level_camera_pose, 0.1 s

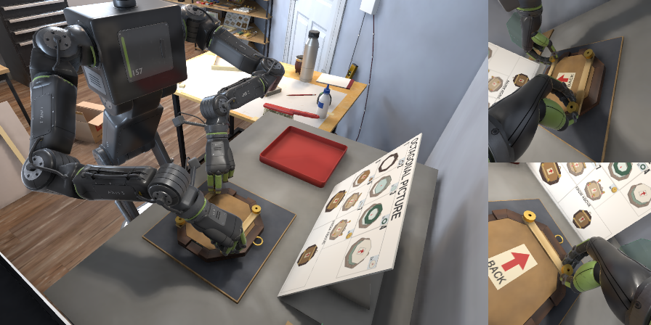R -24 579 392, -1 100 0, 99 1 -13, 16, tips 16 31 124, 24 62 126, 6 62 125, -10 42 57, -22 42 51. L -65 578 590, 0 100 0, -15 0 99, 16, tips 15 -32 124, 24 -63 125, 6 -62 125, -10 -41 57, -22 -41 52. Base. Camera 632, 2 64 77, 100 -4 0
R494645348499600500599501487016t500500500i500500500m500500500r500500500l500500500 L484644398500600500485500599016t500500500i500500500m500500500r500500500l500500500 B500500500

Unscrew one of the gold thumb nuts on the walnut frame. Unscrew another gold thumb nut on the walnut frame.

R494645348499600501596501528001t499517495i498490497m500493497r499500500 L484644397500600500444500583001t503485495i499508497m500507497
